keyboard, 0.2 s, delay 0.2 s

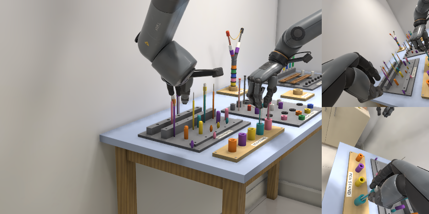R 316 385 1354, -4 100 -3, -93 -5 -38, 7, tips 17 35 124, 25 58 125, 6 58 125, -13 41 61. L 55 284 1093, 10 86 50, 8 50 -86, 14, tips 17 -32 124, 25 -62 124, 6 -62 125, -14 -63 121. Camera 491, 0 28 96, 100 1 0

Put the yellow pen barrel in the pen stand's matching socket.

R> z13 thumb 0 -4 0 index 1 5 0 middle 0 4 0 ring 0 0 3 L> x1
